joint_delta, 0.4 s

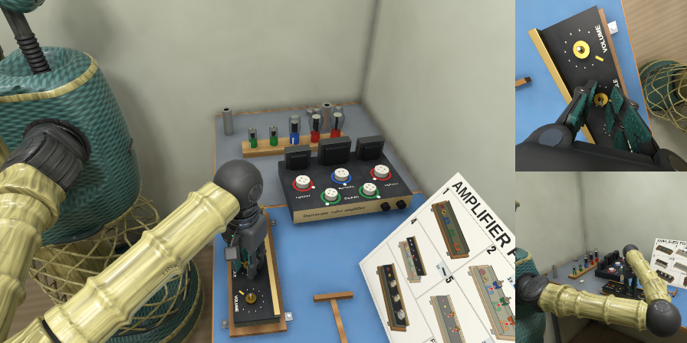R joints 115 86 74 128 -83 -97 -10, 519 -444 65, 0 0 -100, -79 61 0, 27. Torso joints 509. Base. Camera 526 -875 685, 5 76 -64, 99 -11 -5

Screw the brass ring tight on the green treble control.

R469501534500500498018500 B500500500
